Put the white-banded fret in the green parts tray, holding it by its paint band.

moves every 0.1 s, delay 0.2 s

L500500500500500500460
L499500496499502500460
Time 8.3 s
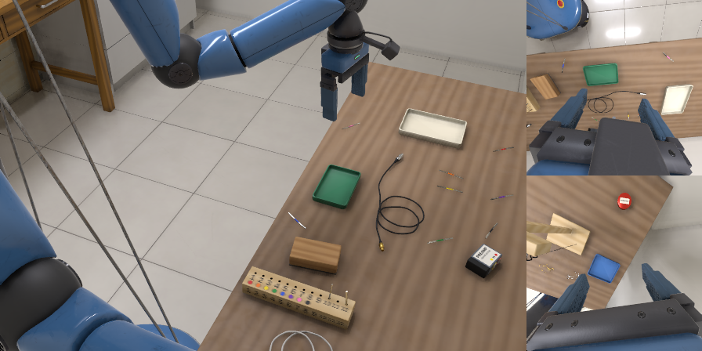C541 R516658292507600495523494403094e447618339 L547658490508600501563495577094e468624474

L499500490498504501460
L497500476497510502500
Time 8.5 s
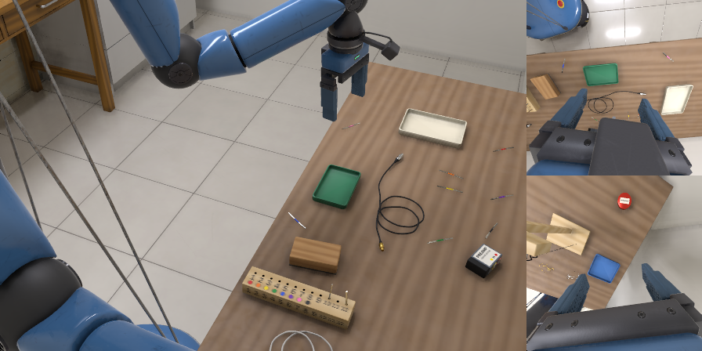C541 R516659292507600495523494403094e447618339 L547658490508600500564495577094e468624474

L495501458494517503460
L493503444491523504460
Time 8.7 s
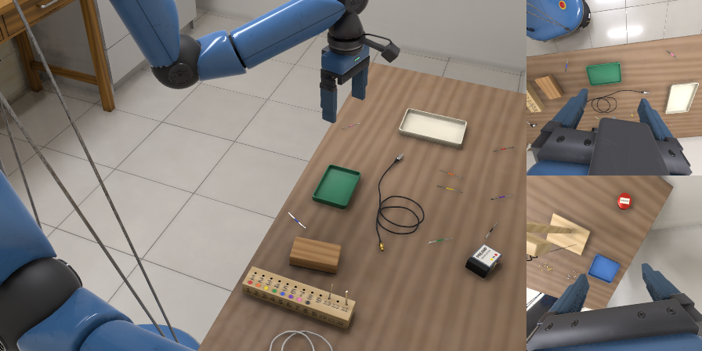C541 R516658292507600495523494403094e447618339 L547659485506600497569498572077e468624473

L493505436488526504460
L493508431487528503467
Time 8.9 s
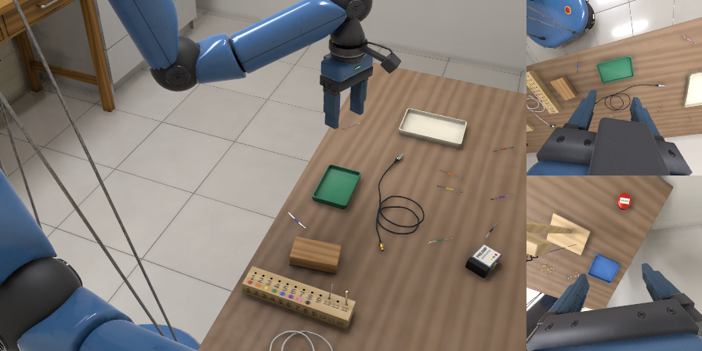C541 R516658292507600495523494403094e447618339 L545659469501599488583506555041e468624471

L493511430486528502500
L493514431485528500500
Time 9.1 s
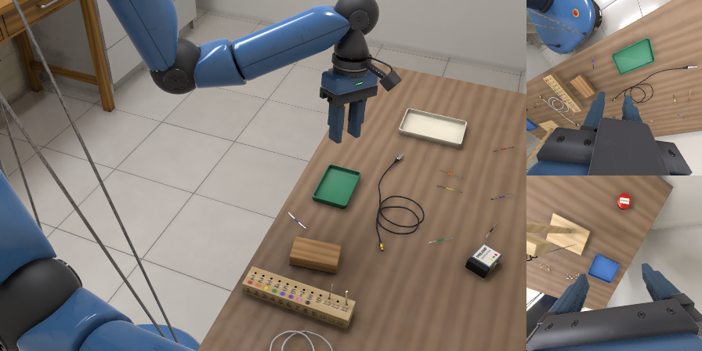C541 R516659291507600495523494403094e447618339 L544661458497598481591511540020e469624468

L494517432484527499500
L494520435483526498500
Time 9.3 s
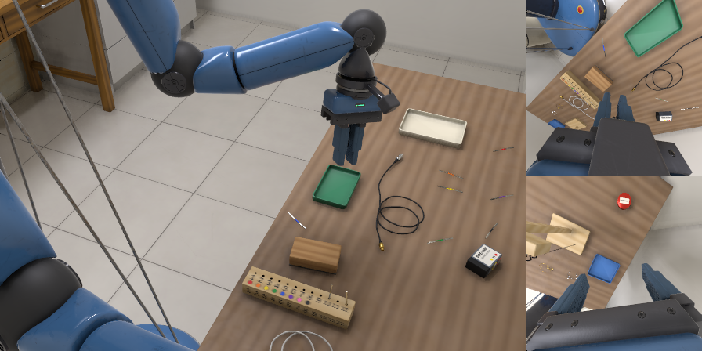C541 R516659292507600495523494403094e447618339 L542664443491596472597514519015e469624466

L494523440482526496500
L494525449483524495500
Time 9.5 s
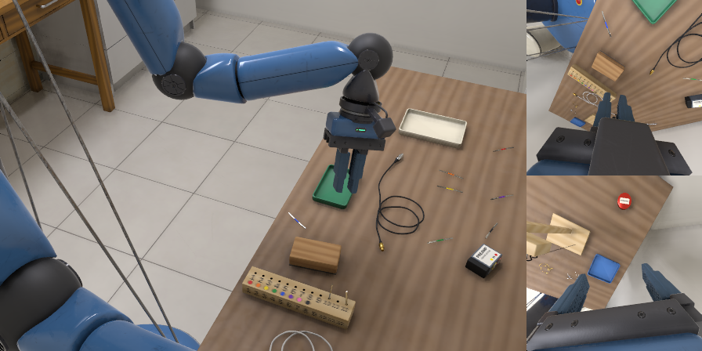C541 R516658292507600495523494403094e447618339 L541669428486592463599514497015e471623463

L495526459484521495500
L496524470487516495500
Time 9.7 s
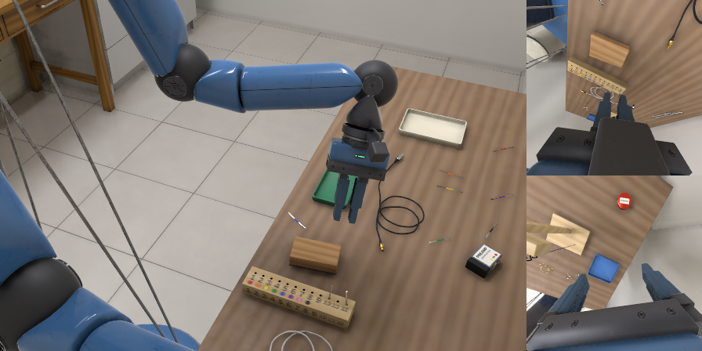C541 R516659291507600495523494403094e447618339 L540674417481587455597509477015e473622461

L497520480491510496500
L498515489495505498500
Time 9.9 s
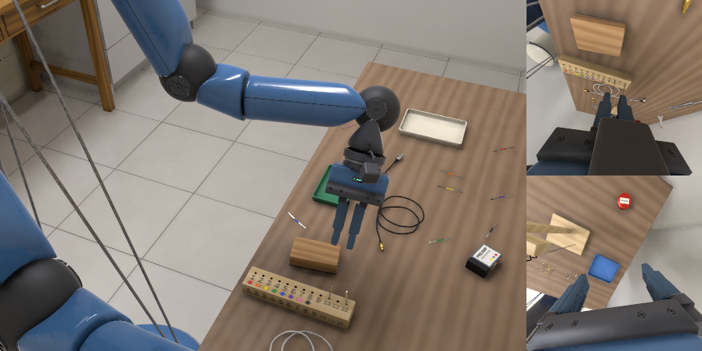C541 R516659291507600495523494403094e447618339 L539680410478583449593503464015e475621459

L499508495
L500504499
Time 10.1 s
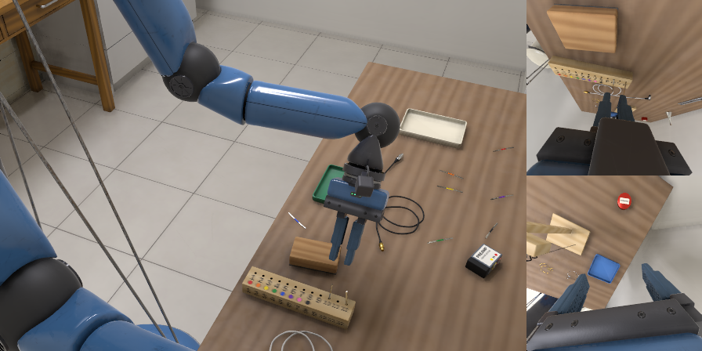C541 R516659292507600495523494403094e447618339 L538683407476581447592500460015e476620458

hold
L500500500
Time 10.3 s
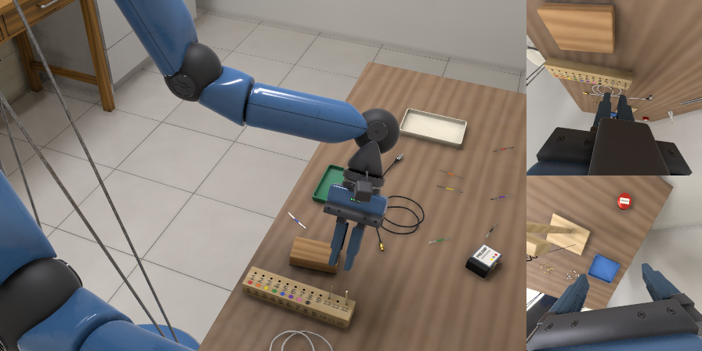C541 R516659292508600495523494403094e447618339 L538684407477581447592500460015e476620458

hold
hold
L499503501
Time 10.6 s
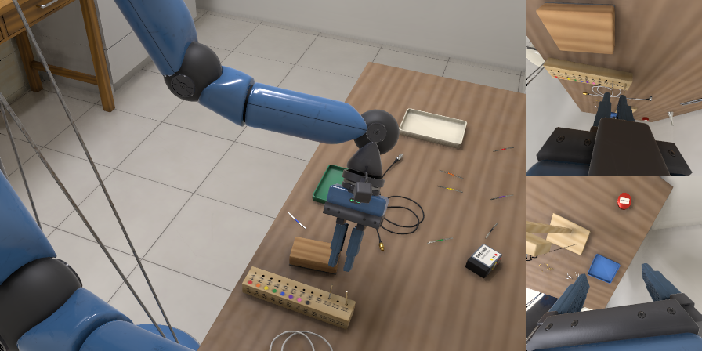C541 R516659292507600495523494403094e447618339 L538684406477581447592500460015e476620458

L499508501
L498514500
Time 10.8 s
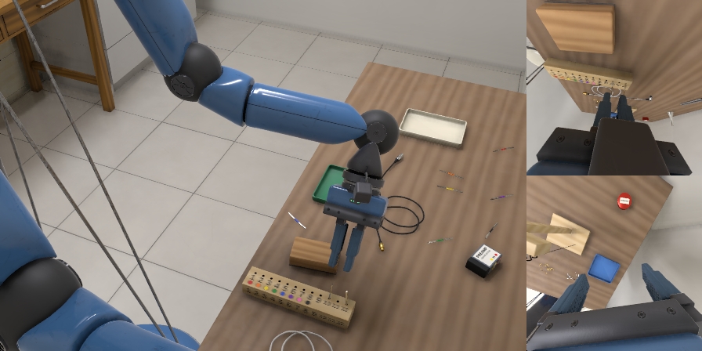C541 R516659292507600495523494403094e447618339 L538685407477581447592500460015e476620458

L497519499
L496520497
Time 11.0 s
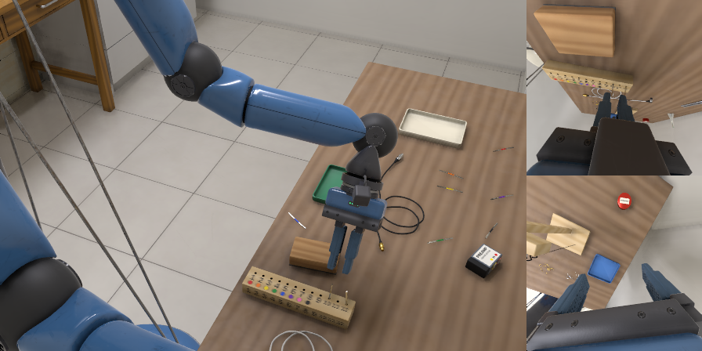C541 R516658292508600495523494403094e447618339 L538688407477581447592500460015e477620458

L496518495
L496514495
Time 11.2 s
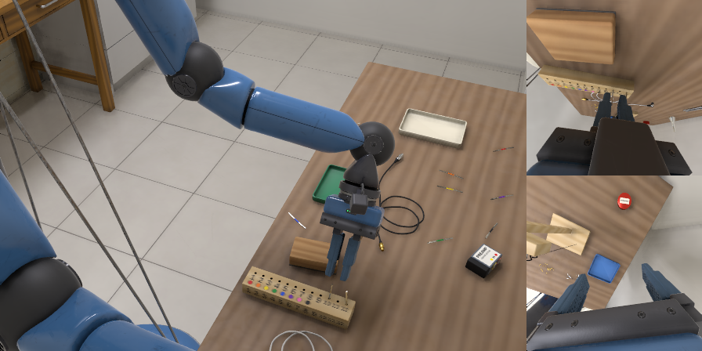C541 R516658292508600495523494403094e447618339 L537692406477581446592500460015e478619457

L496509495501500499500
L498505495
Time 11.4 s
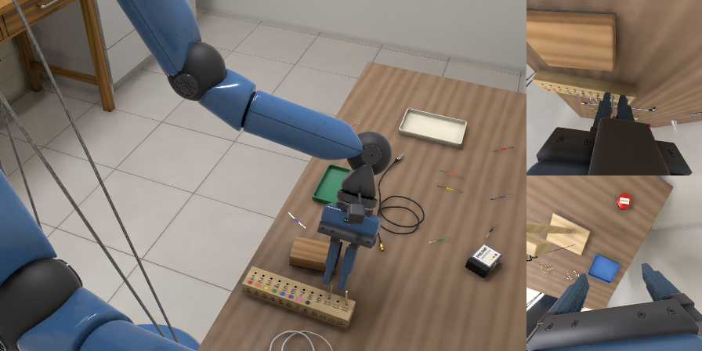C541 R516659292507600495523494403094e447618339 L536696405476581447592500460015e478619457

L498503497
hold
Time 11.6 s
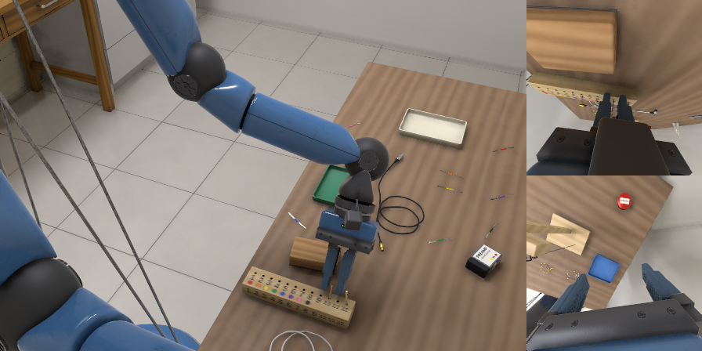C541 R516659292508600495523494403094e447618339 L536697404477582447592500460015e478619456

L500501500
hold
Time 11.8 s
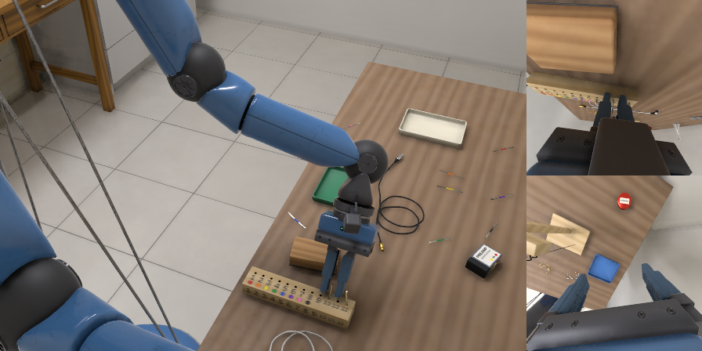C541 R516659292508600495523494403094e447618339 L535697403477582447592500460015e478619456

hold
hold
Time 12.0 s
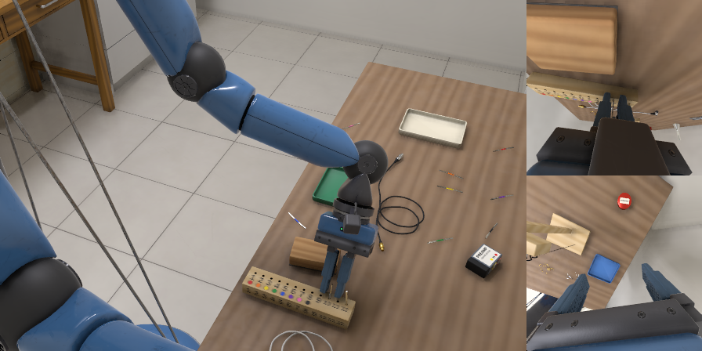C541 R516659292507600495523494403094e447618339 L536698403477582447592500460015e478619456

L500499500500500500485
hold
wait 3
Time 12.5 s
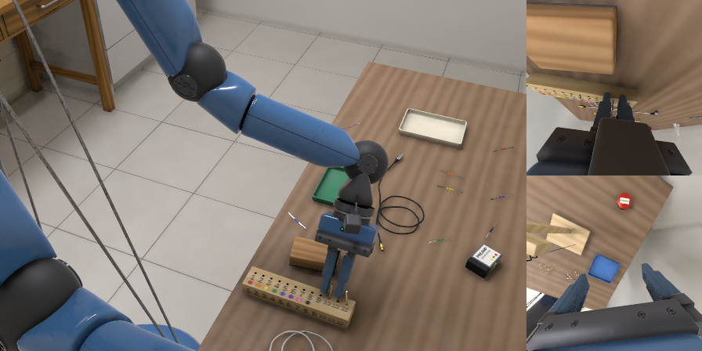C541 R516659292507600495523494403094e447618339 L536698403477582447592500460015e478619456

hold
hold
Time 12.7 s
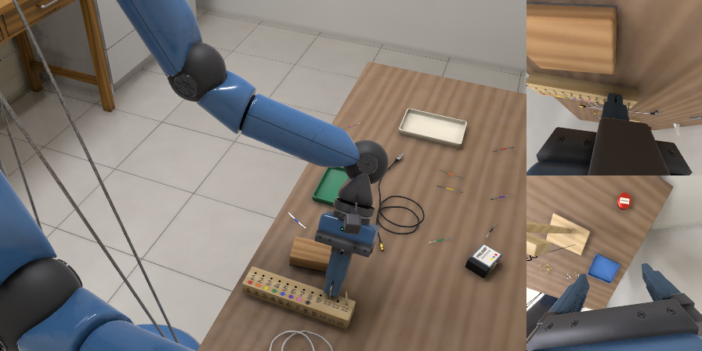C541 R516659292508600495523494403094e447618339 L536698403477582447592500460001e478619456

L499499500
L499497500
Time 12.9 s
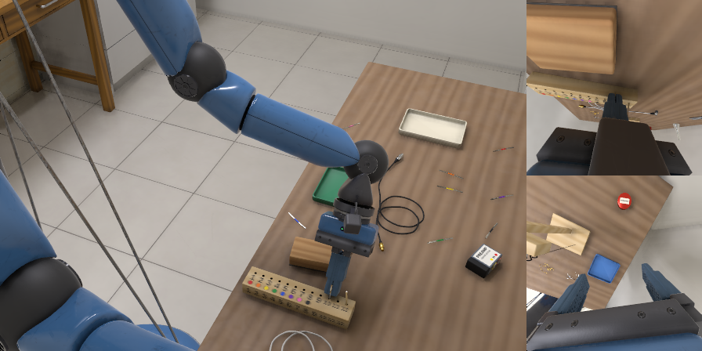C541 R516659292507600495523494403094e447618339 L536697403477582447592500460001e478619456

L500492500
L500487501
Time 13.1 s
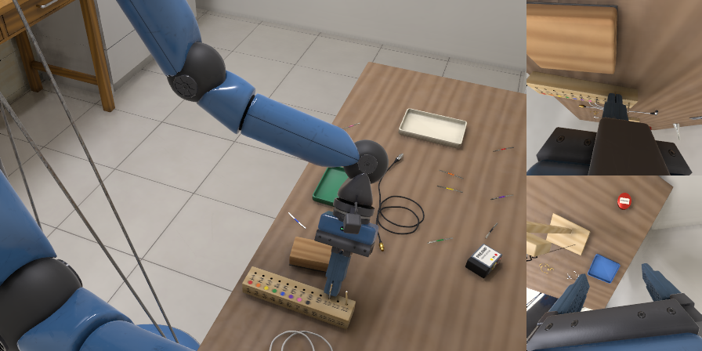C541 R516659292507600495523494403094e447618339 L536697403477582447592500460001e478619456

L500483501
L500480501
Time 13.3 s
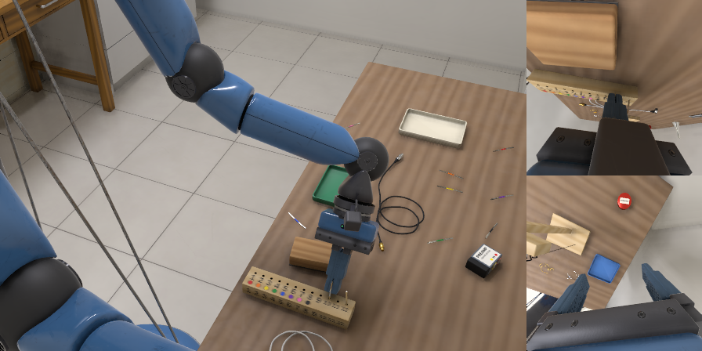C541 R516659292507600495523494403094e447618339 L536694403477582447592500460001e477620456

L500482500
L500487500
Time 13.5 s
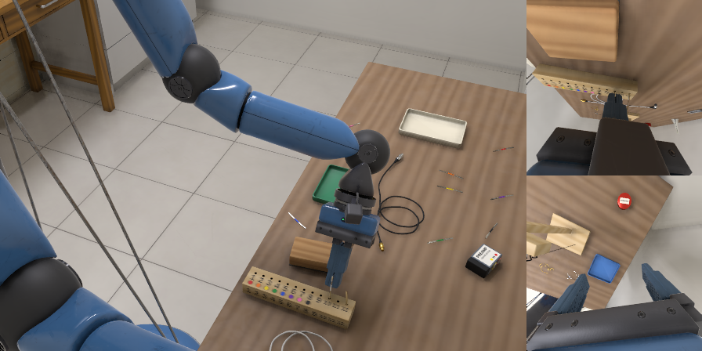C541 R516659292507600496523494403094e447618339 L536689404477582447592500460001e475621457

L499493500
L500497500
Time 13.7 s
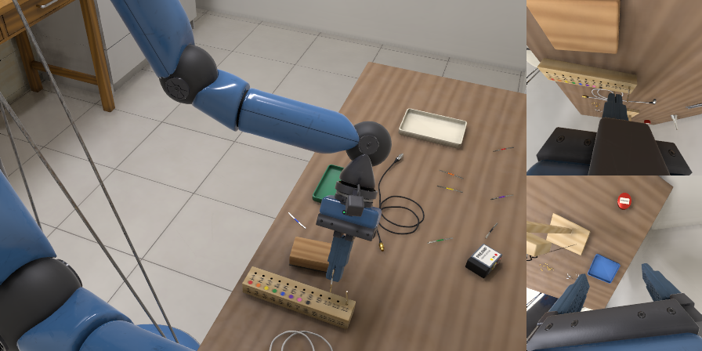C541 R516659292508600495523494403094e447618339 L536687404477582447592500460001e474621457

hold
hold
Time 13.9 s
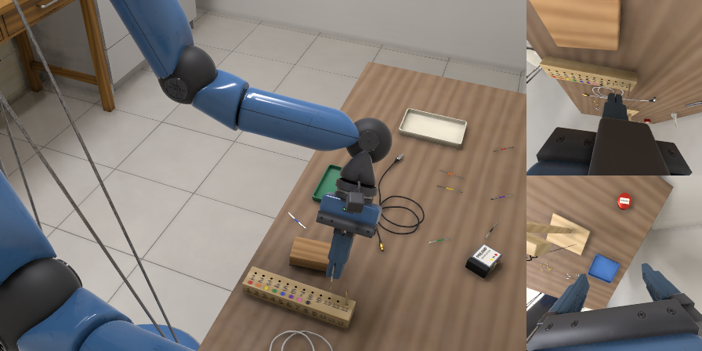C541 R516659292508600495523494403094e447618339 L536686404477582447592500460001e474621457

L500499501
L501494504499501495500
L502488510498502488500
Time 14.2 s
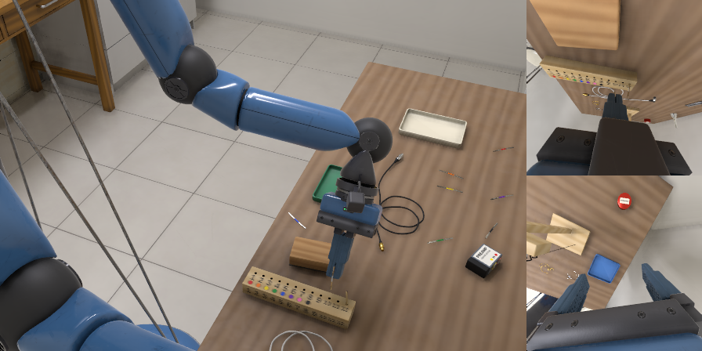C541 R516659292507600495523494403094e447618339 L536686404477582447592500460001e474621457

L504482526498504478500
L507478541499506468500
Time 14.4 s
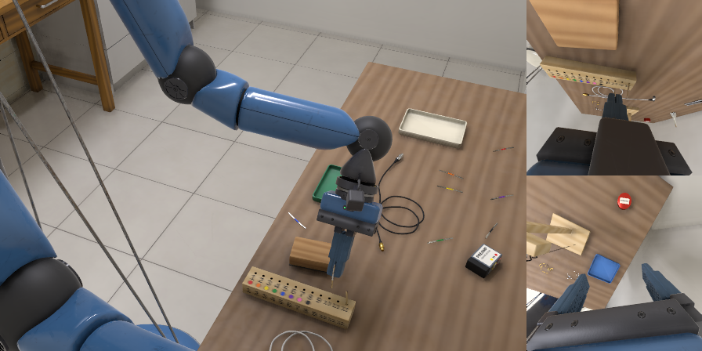C541 R516659291507600496523494403094e447618339 L536685405481583447591494459001e470623459

L509481554503509461500
L510488561507511457500
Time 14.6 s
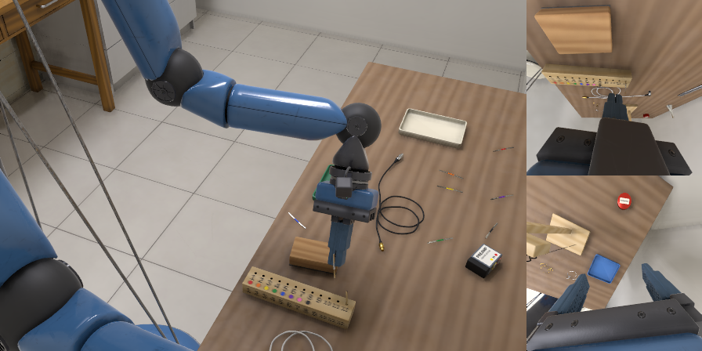C541 R516659291507600496523494403094e447618339 L538680412496584446587477456001e459626463

L510496564513511459500
L510502564518511462500
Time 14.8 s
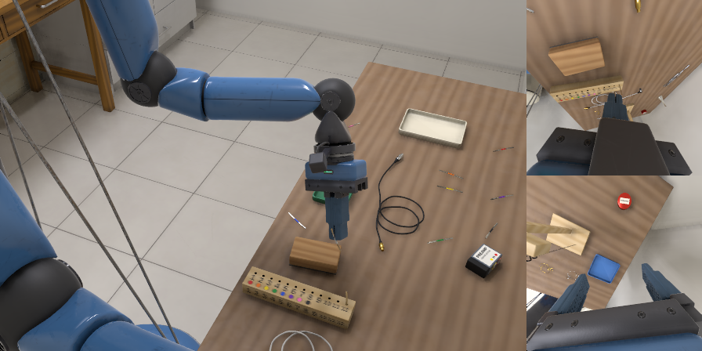C541 R516658292508600496523494403094e447618339 L539676424518584448572453449001e447629467

L511508563523511467500
L511514562528510471500
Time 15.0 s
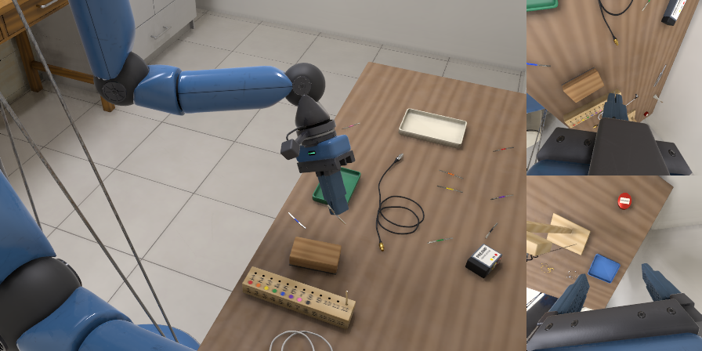C541 R515658292508600496523494403094e447618339 L541676438538581455552441438001e437629468

L510520559532510476500
L508526554535509482500
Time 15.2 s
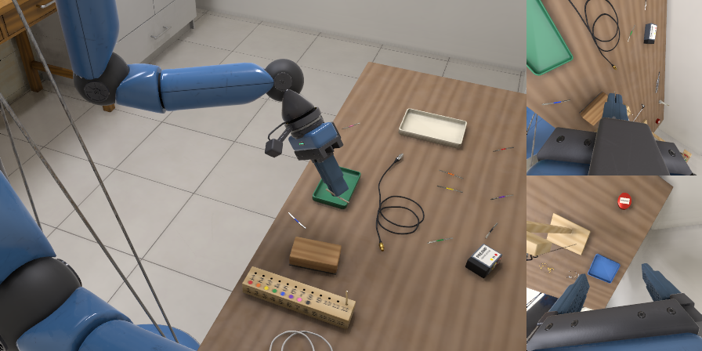C541 R516658292508600496523494403094e447618339 L544678452554577465532443424001e431629467

L506530545535507487500
L505532537532505492500
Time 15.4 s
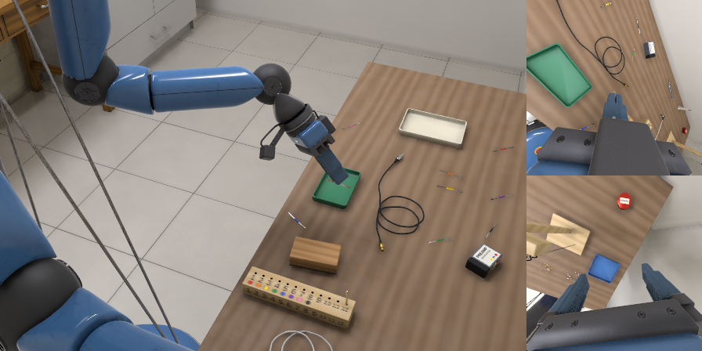C541 R516658291508600496523494403094e447618339 L546683464564574479518460410001e429628467

L504530525523503496500
L503526515514501498500
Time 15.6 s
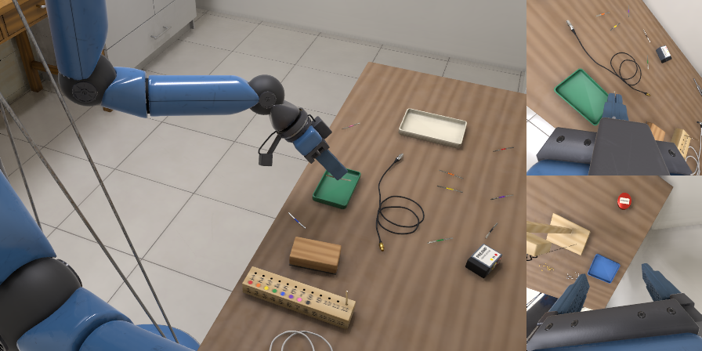C541 R516658292508600495523494403094e447618339 L547690473569572494510482402001e429628467

L501518509
L500510505
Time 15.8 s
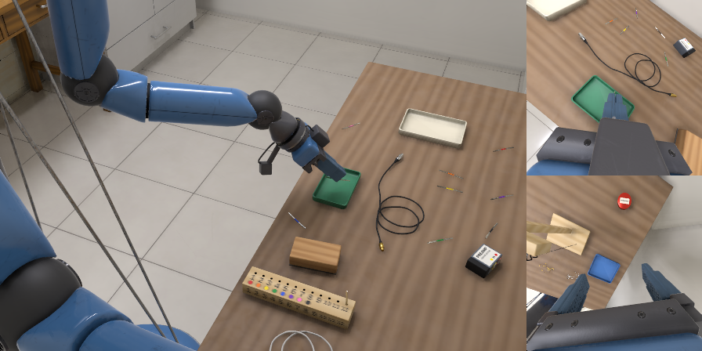C541 R516658292508600495523494403094e447618339 L548696478571570503508497400001e431629467

hold
hold
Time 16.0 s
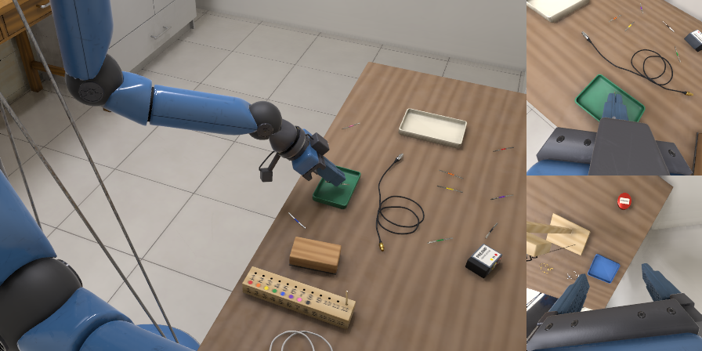C541 R516659292507600495523494403094e447618339 L548699480571570506508500400001e432629467

hold
L500500500500500500529
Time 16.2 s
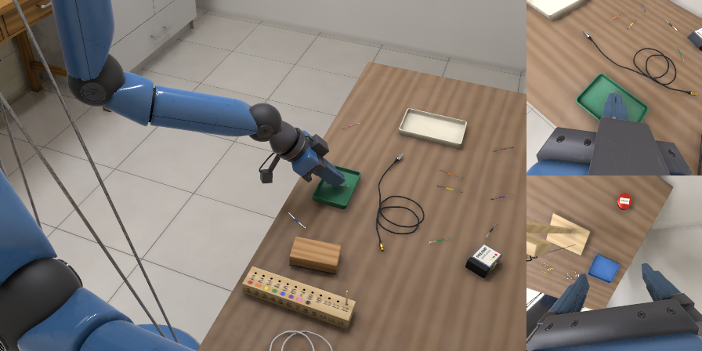C541 R516658292508600495523494403094e447618339 L548700480571570506509500400001e432629467

hold
hold
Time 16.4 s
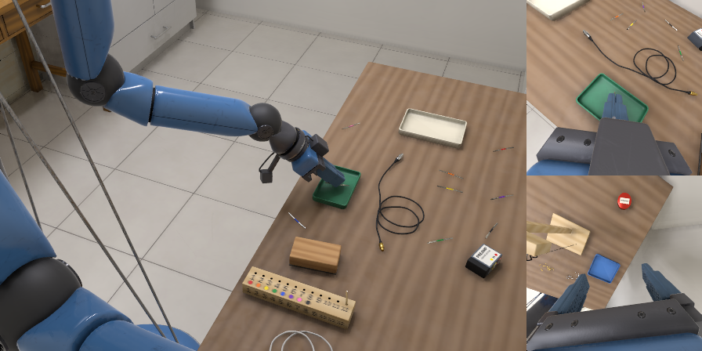C541 R516659292508600495523494403094e447618339 L548700480571570506509500400003e432629467

hold
hold
